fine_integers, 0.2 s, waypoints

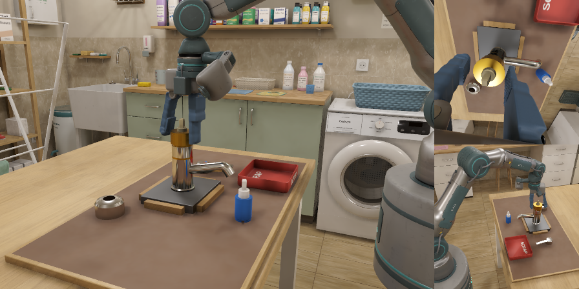R 520 371 160, 0 0 -100, -100 -1 0, 66. Camera 49 972 354, 54 -80 -26, -83 -56 1
52044,37092,16010,-22329,22087,-16,6575

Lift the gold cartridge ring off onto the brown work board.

52274,38457,15946,-16895,26458,101,6574
